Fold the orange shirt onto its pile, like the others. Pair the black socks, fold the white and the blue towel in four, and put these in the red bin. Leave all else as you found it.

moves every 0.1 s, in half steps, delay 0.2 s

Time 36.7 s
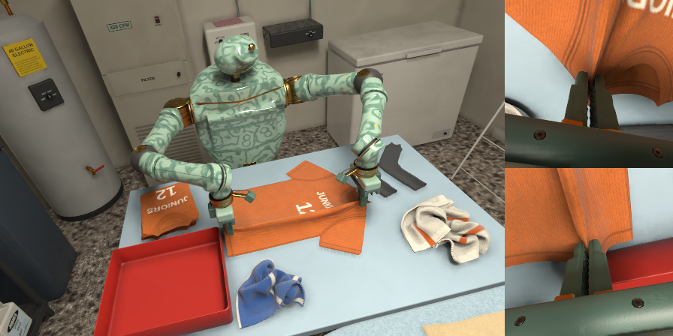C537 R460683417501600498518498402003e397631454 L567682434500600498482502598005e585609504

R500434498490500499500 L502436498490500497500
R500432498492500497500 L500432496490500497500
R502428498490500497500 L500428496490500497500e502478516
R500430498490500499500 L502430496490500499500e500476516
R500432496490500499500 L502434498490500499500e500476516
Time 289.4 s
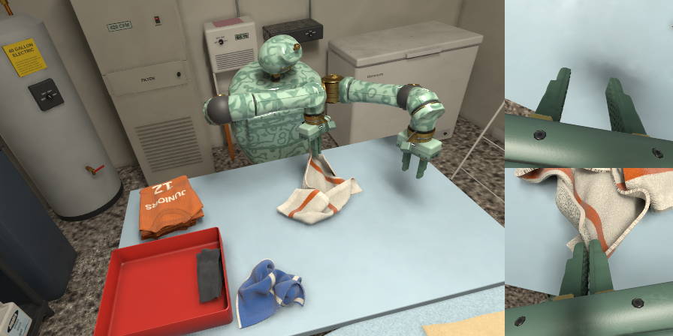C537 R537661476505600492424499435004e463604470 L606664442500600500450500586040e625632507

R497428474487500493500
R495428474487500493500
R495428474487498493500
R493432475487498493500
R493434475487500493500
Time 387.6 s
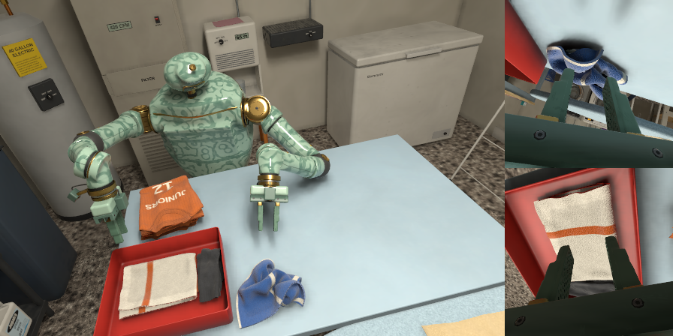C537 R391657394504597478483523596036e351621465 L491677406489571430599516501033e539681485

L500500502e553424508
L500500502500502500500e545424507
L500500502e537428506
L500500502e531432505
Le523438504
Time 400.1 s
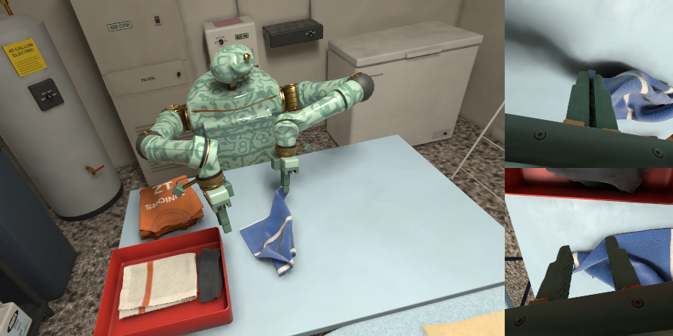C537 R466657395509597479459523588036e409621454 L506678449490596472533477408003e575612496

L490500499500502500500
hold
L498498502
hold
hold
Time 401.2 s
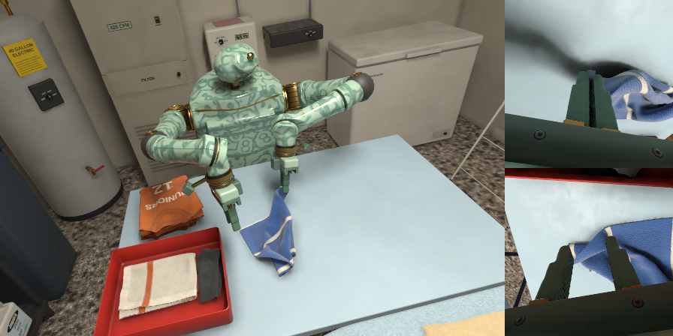C537 R469659398509598481458521588040e410622454 L506678449490596472533477408003e575612496

R507530546508502503500
R507532548509500505500
R509534547509500505500
R511536547508502503500
R508536541508502503500
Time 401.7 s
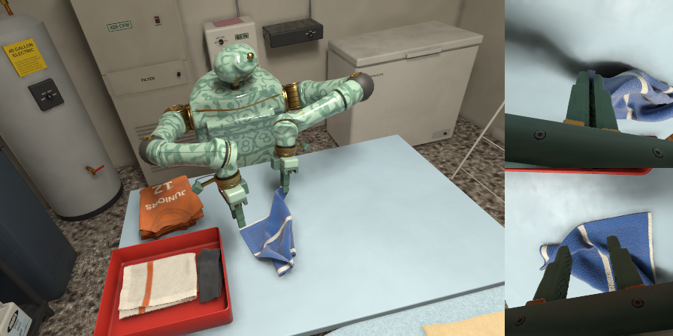C537 R472667410505599488458512590039e408626453 L506678449490596472533477408003e575612496

R506538536508502503500
R505538528506500503500
R503542524506500501500
R502544522504500502500
R502546520504500502500
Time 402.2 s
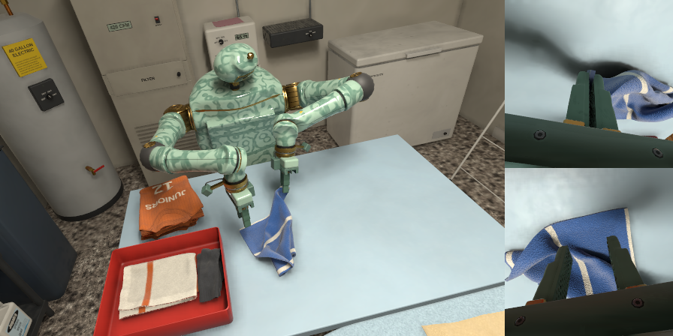C537 R473678418502600495459506591039e407632452 L506678449490596472533477408003e575612496

R502544518504500502500
R502544516506500501500
R501538514504500502500
R501530512504500502500
R501514508
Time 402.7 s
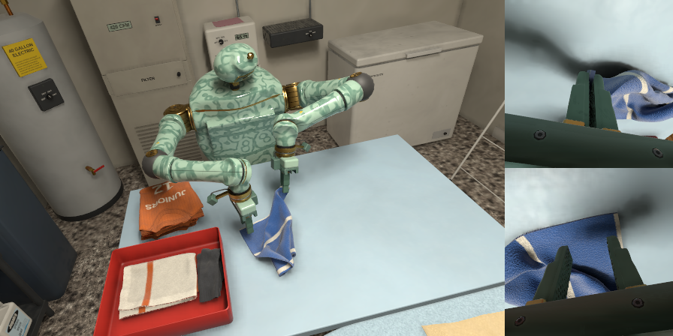C537 R474689422501600499459501591039e407639452 L506678449490596472533477408003e575612496

R500504504
hold
hold
R498504500
R498510498
R496512498
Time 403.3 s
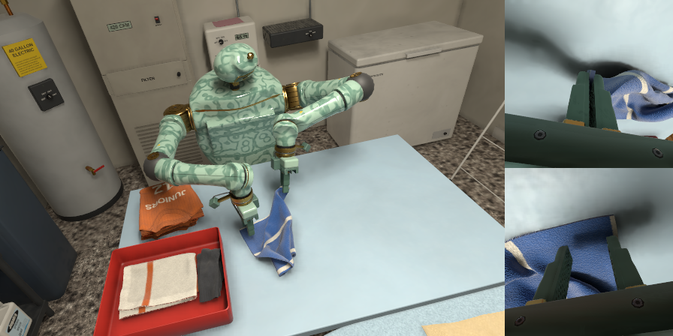C537 R474692423500600500459500591039e407640452 L506678449490596472533477408003e575612496

R496510498
R498506498
R500502500
hold
hold
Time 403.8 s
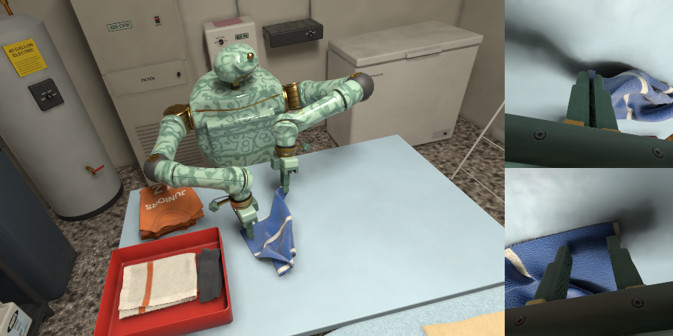C537 R473694423500600500459500591039e406642452 L506678449490596472533477408003e575612496

hold
R498500502
R498504502
R500506500
R500506500
R500504502
R500504502
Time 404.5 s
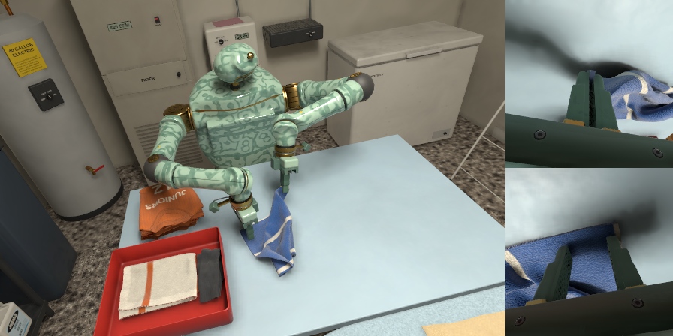C537 R473696423500600500459500591039e406643452 L506678449490596472533477408003e575612496

hold
R500500500
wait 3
R500502500
R500504502
R500504502
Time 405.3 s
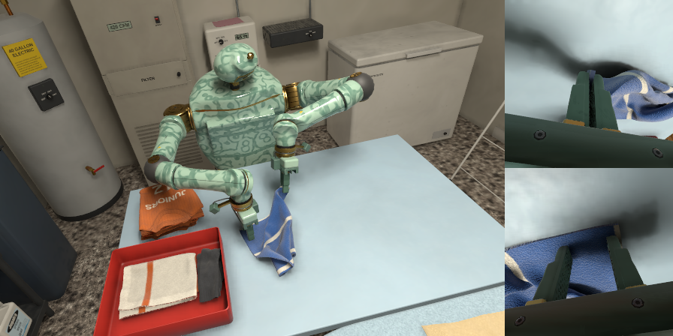C537 R473696423500600500459500591039e406643452 L506678449490596472533477408003e575612496

R500504500
hold
R498504502
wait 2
R500504500500500500492
R500506500
hold
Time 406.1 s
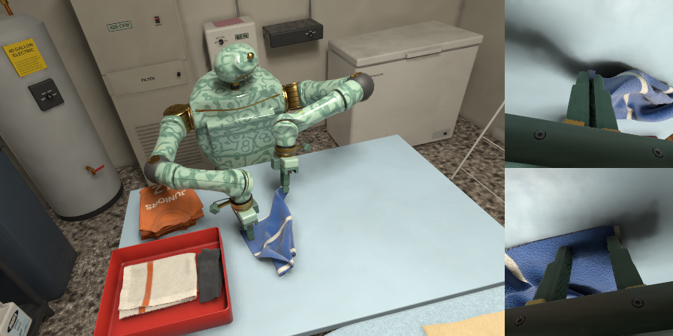C537 R473697423500600500459500591039e406643452 L506678449490596472533477408003e575612496

hold
R498506502500500502490
hold
R500506502500500500492
hold
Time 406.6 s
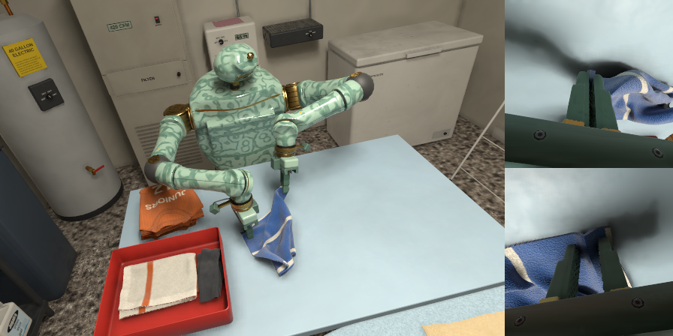C537 R473697423500600500459500591022e407643452 L506678449490596472533477408003e575612496

R500506500500500500493
R500506500502500500493
hold
R498506500500500500500
hold
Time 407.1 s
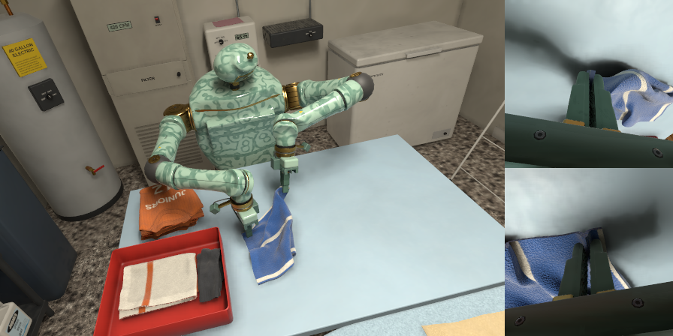C537 R473697423500600500459500591006e407643452 L506678449490596472533477408003e575612496

hold
hold
hold
hold
hold
hold
hold
R500508500
hold
R498506500
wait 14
R500508500
hold
R498506500
hold
hold
hold
hold
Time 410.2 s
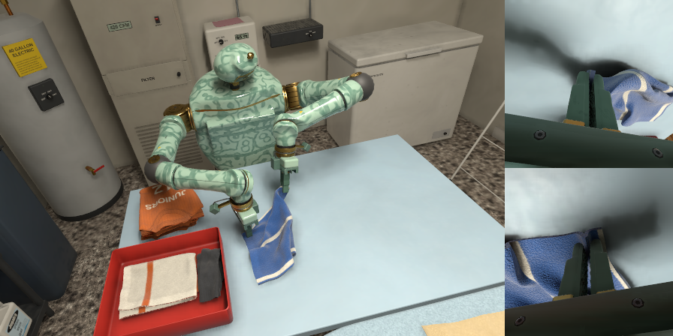C537 R473697423500600500459500591006e406643452 L506678449490596472533477408003e575612496

hold
hold
hold
hold
R500508500
hold
R498506500
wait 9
R500504500
R500500502 L500498500
R500496502
R498490502 L502496502
R498482504498500500500 L504492504500502498500
R499476506496502498500 L506488503
R499470510494504499500 L508482501498502498500
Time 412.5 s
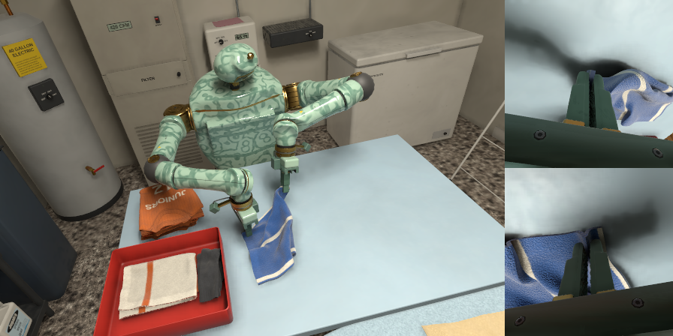C537 R473695423500600500459500591006e406642452 L507677449490596472532477408003e576612497

R497464512494504499500 L510476501498502498500
R496458515494504499500 L512470503498502496500
R494454517494504499500 L513466505498502496500
R496452519494504499500 L513464505498502496500
R496448519494504499500 L514462503498502498500
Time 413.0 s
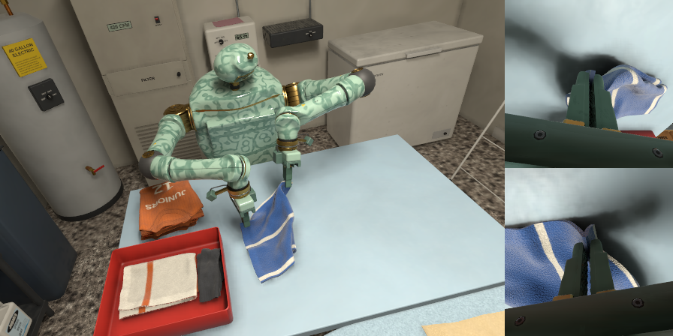C537 R472686426501600494462506592006e403637452 L510670450492595470531474408003e577609500

R496450519494504499500 L514462503498502498500
R496450519494504499500 L510462503498502496500
R496450519494504499500 L508462503496502496500
R496450519494504499500 L508460501496502496500
R496448517492506499500 L508456501496502496500
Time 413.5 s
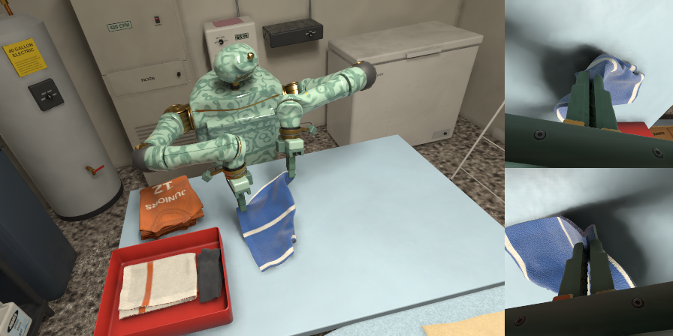C537 R471672430502599488466512593006e400630453 L513661450494595468529471409003e579605504

R496444517492506497500 L506452501497502494500
R496442519494506497500 L506450501495502494500e499488508
R494440521494504497500 L506450501495502494500e500498502
R496442521494504499500 L506450501496502496500e500500500
R496442519494506499500 L504450502498502496500e498492504
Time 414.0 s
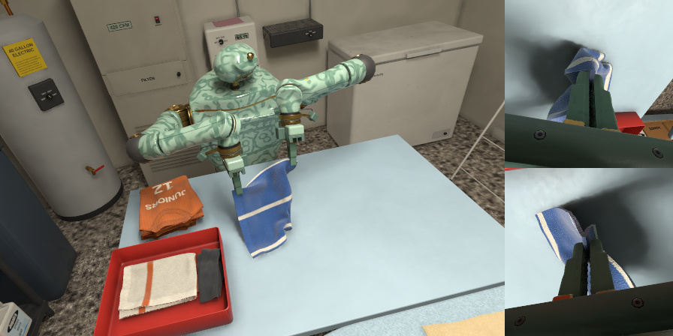C537 R470658435504598481471520594006e398621455 L515648450497593465526467409003e579601506

R496444519494506499500 L506450503495502494500e496490504
R496446519494504497500 L506452501495502494500e496494500
R496450517492504497500 L504456502495502494500e494492501
R496456515492506497500 L502462502e494494499
R497464512494506499500 L502466502495502494500e496496498
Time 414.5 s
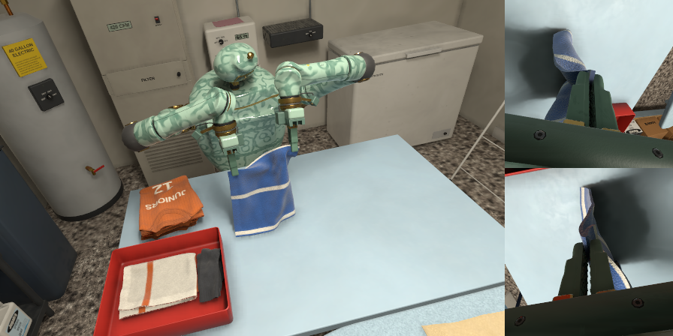C537 R469644439505597474475526593006e397612457 L516636451499592462523463410003e578599507

R499470510494506499500 L504474502e496498498
R499482506 L502486502498502496500
L500494500498500498500
hold
hold
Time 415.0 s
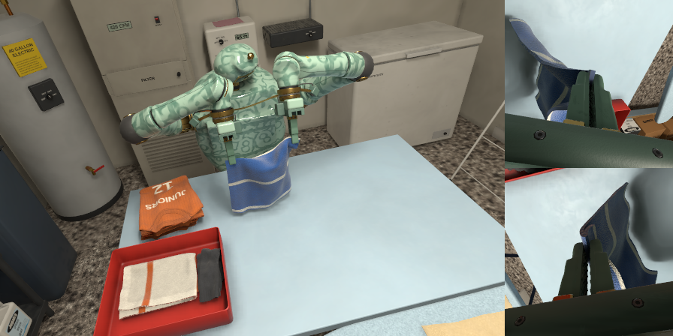C537 R469638441505595470479530593006e397608459 L517631451502592460521460411003e577599507

hold
hold
hold
R500500500
hold
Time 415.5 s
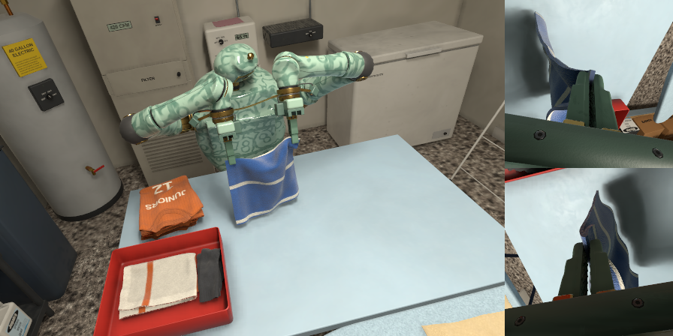C537 R468638441505595470479530593006e397608459 L517631451502591460521460411003e577598507

hold
hold
hold
hold
hold
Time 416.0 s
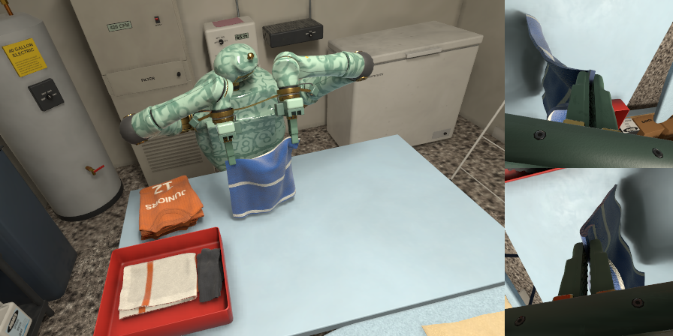C537 R469638441505595470479530593006e397608459 L517631451502591460521460411003e577599507

hold
hold
hold
hold
hold
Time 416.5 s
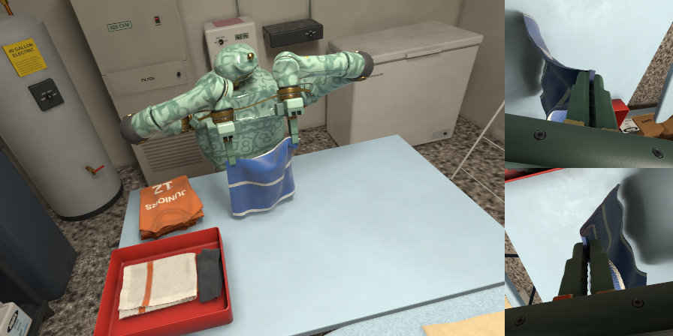C537 R469638441505595470479530593006e397608459 L517631451502591460521460411003e577599507

hold
hold
hold
hold
hold
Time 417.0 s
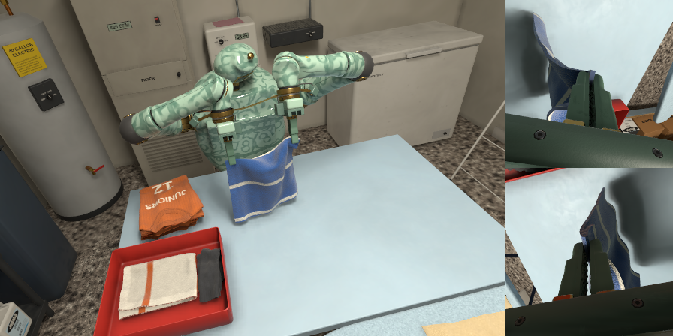C537 R469638441505595470479530593006e397608459 L517631451502591460521460411003e577599507

hold
hold
hold
hold
hold
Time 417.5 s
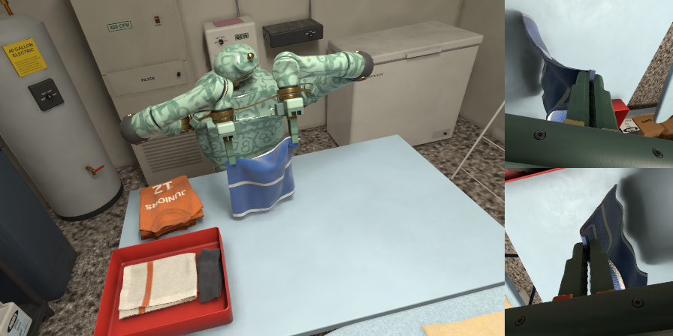C537 R469638441505595470479530593006e397608459 L517631451502591460521460411003e577599507

hold
hold
hold
hold
hold
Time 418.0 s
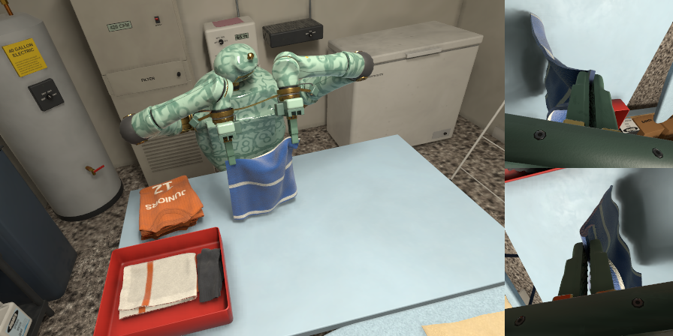C537 R469638441505595470479530593006e397608459 L517631451502591460521460411003e577599507

hold
hold
hold
hold
hold
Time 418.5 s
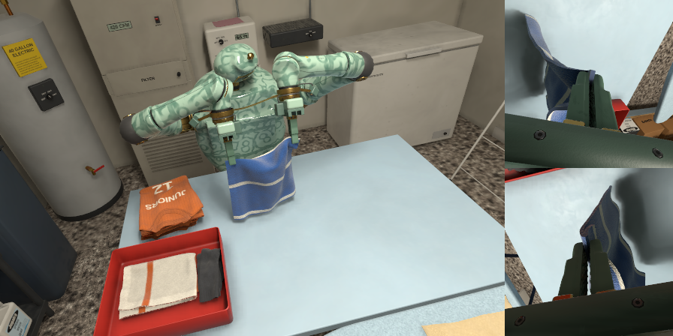C537 R469638441505595470479530593006e397608459 L517631451502591460521460411003e577599507

hold
hold
hold
hold
hold
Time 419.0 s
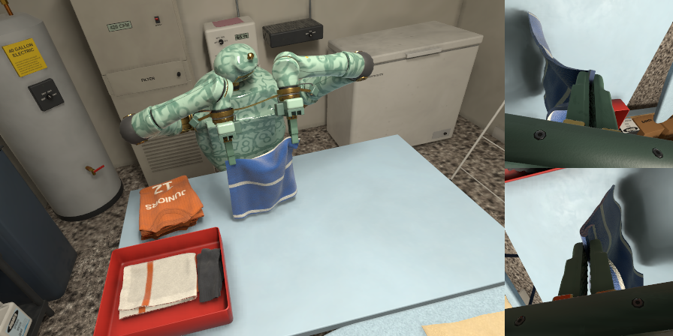C537 R469638441505595470479530593006e397608459 L517631451502591460521460411003e577599507

hold
hold
hold
hold
R502506498 L502508496
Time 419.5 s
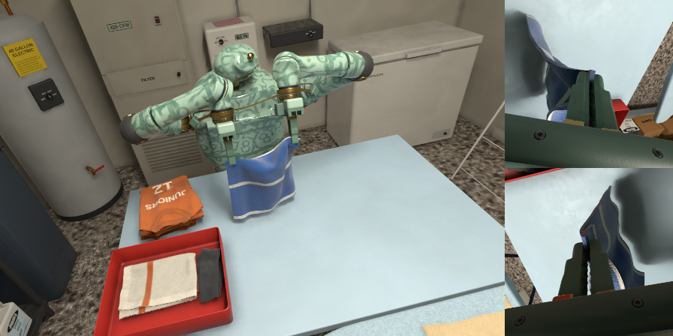C537 R469638441505595470479530593006e397608459 L517631451502591460521460411003e577599507

R503512492500502498500 L505518489
R504518485 L508526483
R504518481 L510528481
R504520479500502500500 L510530479
R504522477502502500500 L510532477500502498500
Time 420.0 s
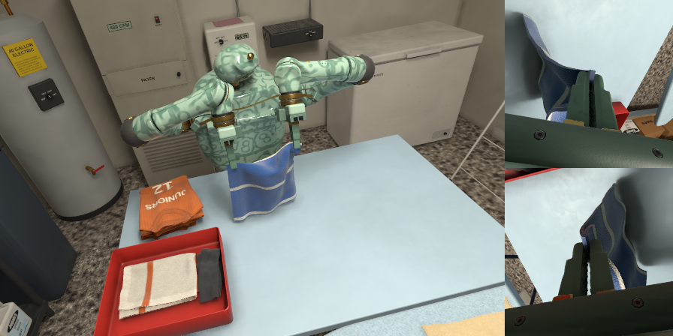C537 R469641438506595470480530593006e397611458 L518636447502592460521460411003e578602505

R505524473502502500500 L509532471
R507524467504502500500 L508530465502502498500
R508526463504502500500 L510530461502500498500
R508528457504502500500 L512530457502500498500
R508530457504502500500 L510528457502502498500
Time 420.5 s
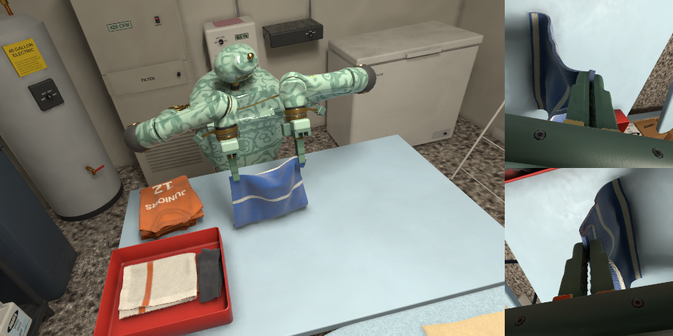C537 R471648430505596473482527595006e400615456 L521644439503592461520461410003e578609500

R508532457504502500500 L510530457502502498500
R508534461 L508532461502502498500
R506534463502500500500 L506534463502502498500
R506536465 L506536465502502498500
R506538465502500500500 L506536465e489548475
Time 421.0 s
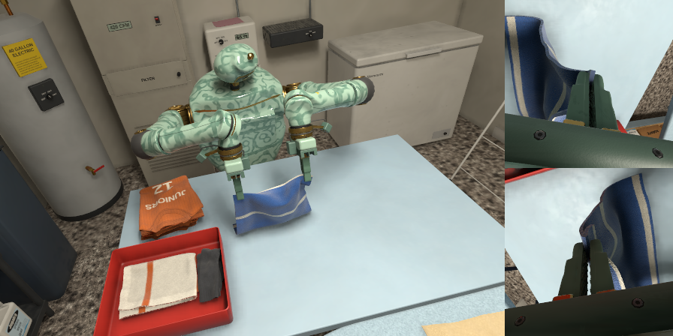C537 R473657419505597477483524596006e404621454 L524653428504593464518464409003e575616494

R505540467 L505536467e489564473
R505536469502500500500 L505534469502500498500e485570473
R505530475 L505528475e481566476
R502522482500500502500 L504522481502502498500e484556482
R501512490500500502500 L501512490e489532489
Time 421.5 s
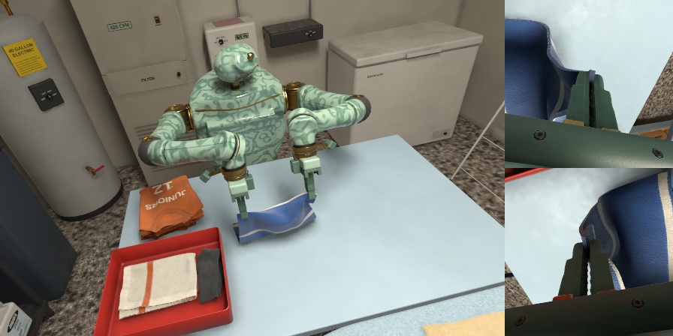C537 R475667410505598479483522596006e408627453 L525663419505594466517466408003e571631487

Le496512496
hold
hold
hold
hold
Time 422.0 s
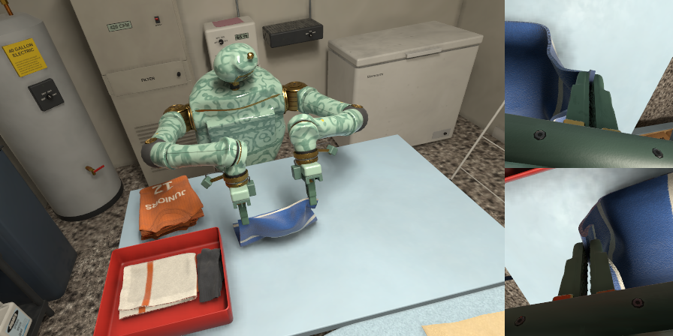C537 R475668409504598479482521596006e409628453 L526665418506594466517466408003e570635486

R499504508506500499500 L497504512498498500500
R495512513510498501500 L495512525496498500500
R494518517512496503500 L491520533496496498500
R494520519512496503500 L492524537496496498500
R492522521512496503500 L488526539496496498500
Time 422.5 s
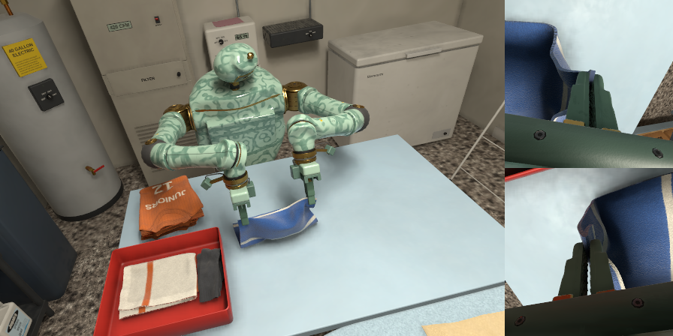C537 R474671411503599485481515597006e409628452 L525667422507593464518464409003e572637488

R492522523512496503500 L488528541496498500500
R492522523512496503500 L488528541496498500500
R492522523512496503500 L490526539496496498500
R492522523512498503500 L490526537496496498500
R492524523512498503500 L490528537494498499500
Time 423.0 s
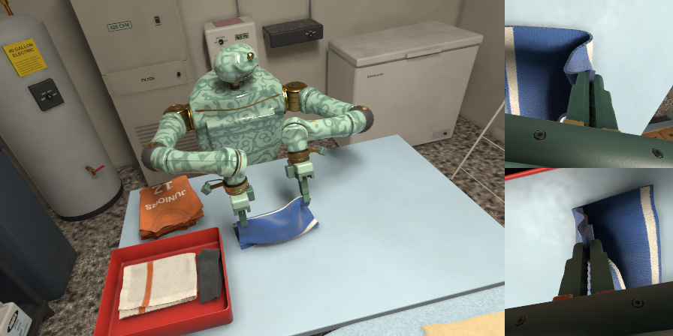C537 R472677416501600496477504597006e408631452 L522675432509591461521460411003e577640491

R493524525512498503500 L490530537494498499500
R493524525510498503500 L490528537494498499500
R493522525510498503500 L490526535494498499500
R492520523512498503500 L491526533494498499500
R494516521512498503500 L493522527494498499500
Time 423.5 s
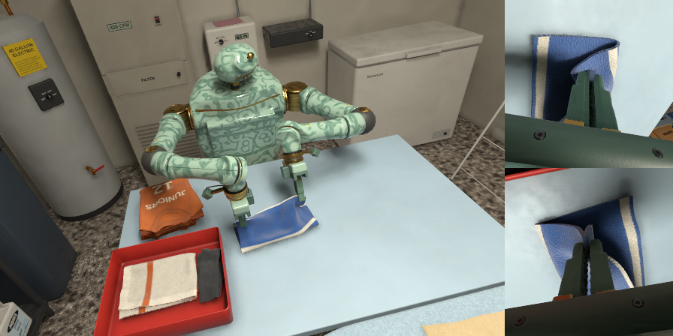C537 R470684422498600506476493597006e407635452 L519682441511589456522454414003e579643493

R496514517510498503500 L494516523492498499500
R499508510506498501500 L495508513
R498502504 L499502506
hold
hold
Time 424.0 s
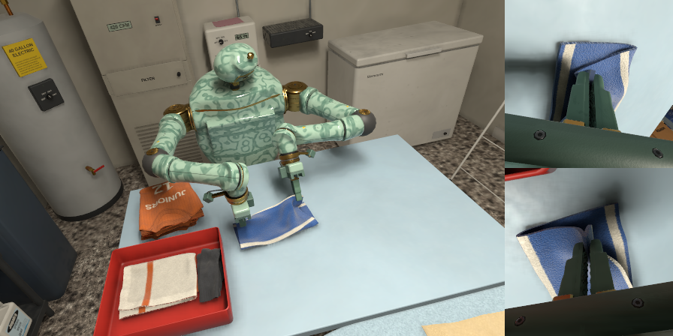C537 R470687426497599514474486596006e407636452 L518686446512587452523450416003e580645494

hold
L502502500501492492500
R500502502502500502500 L504506498502486484500
L504508498502482480500
R498502502502498500500 L506510497502482480500
R498502502502498500500 L506510497504482479500
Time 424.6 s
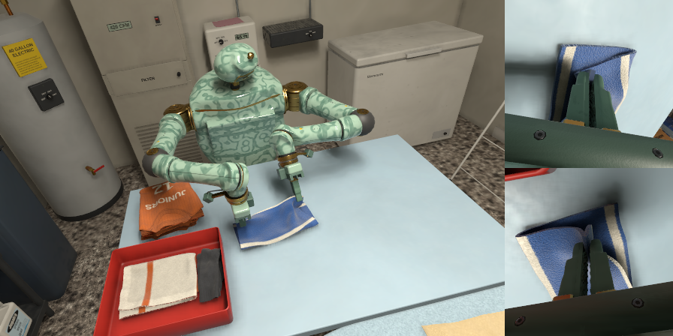C537 R469687426496599515474485596006e408636452 L518687445522586454525450417003e575641489

R498504502 L506510497504484481500
R500502502502500502500 L504510500504484481500
R500500502 L504508502502484482500
R500500502502500500500 L502502500501490488500
L500498500500496496500
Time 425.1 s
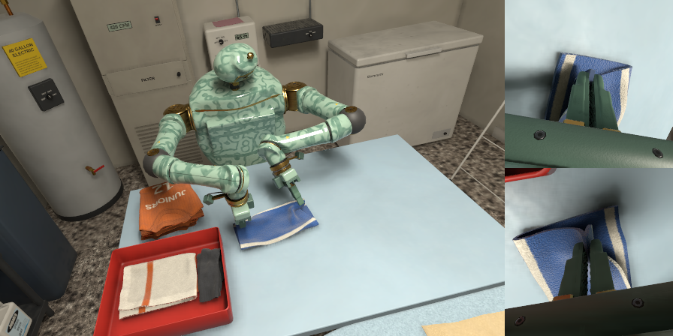C537 R469688426495599516474483595006e408637452 L520690445543582462528448419003e564634483

hold
hold
R500498500500500500515 L500498502500500500510
R500498500500500500535 L500500502502500502521
L498498502
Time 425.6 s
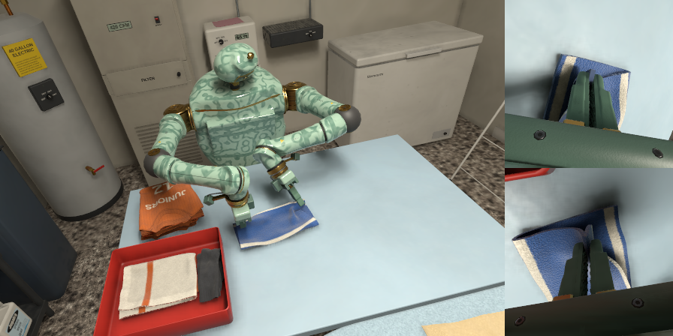C537 R469688426495598517474483595006e408637452 L520690444547580464529447420003e563633482

R498496502500502500504 L498496502500500502522
R498488500 L495488507
R500476500 L491478509500500500524
R502464500 L485466514
R500456500498500500503 L482460518
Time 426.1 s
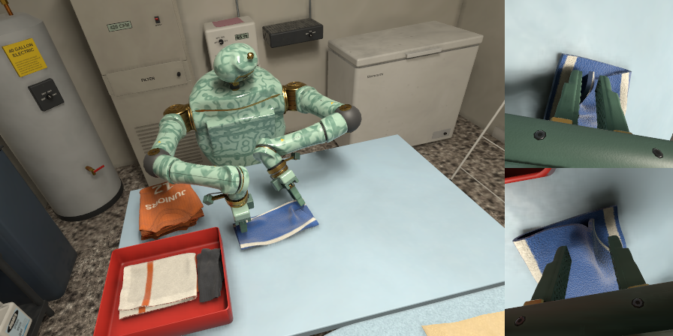C537 R469687426496598517475482595042e408635452 L519689445546581465530448420027e563631482

R500456500 L482462516
R500464500 L483468514
R500480500 L491480507
R500492500 L496492504
hold
